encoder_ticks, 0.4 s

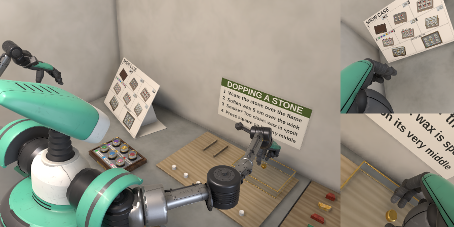R joints 100 44 -95 52 81 -53 21, 715 -383 94, -1 0 -100, 99 -14 -1, 33, tips 15 23 124, 24 71 125, 6 71 125, -10 40 66, -21 39 59. L joints -50 75 107 115 96 -100 11, 332 462 325, 0 0 -100, -100 0 0, 96, tips 15 12 123, 21 -106 124, 4 -106 125, -13 -107 122, -28 -104 102. Torso joints 229. Base. Camera -309 -637 932, 69 49 -53, 59 -81 1
3186,2545,963,2642,2974,1448,2281,33,15,23,124,24,71,125,6,71,125,-10,40,66,-21,39,59,1475,2902,3265,3360,3144,912,2174,96,15,12,123,21,-106,124,4,-106,125,-13,-107,122,-28,-104,102,229,0,0,2048

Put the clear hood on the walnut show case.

3177,2525,976,2586,2991,1450,2240,33,15,22,124,24,71,125,6,71,125,-10,40,66,-21,39,60,1475,2902,3265,3359,3144,912,2174,96,15,12,123,21,-106,124,4,-106,125,-13,-107,122,-28,-104,102,229,0,0,2048
